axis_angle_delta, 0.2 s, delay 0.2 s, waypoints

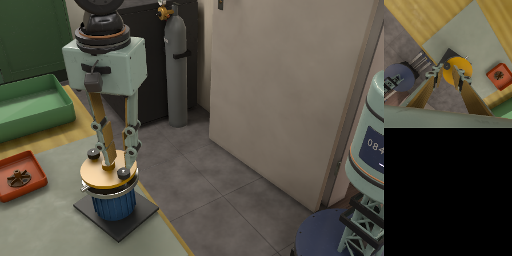R 857 -175 210, 1 0 -100, 69 -72 1, 32. Camera 1039 391 671, -44 -70 -57, -84 54 0

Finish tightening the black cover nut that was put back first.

position: 0.5 -1.5 1.6; rotation: 0.00 0.01 1.00 34.9
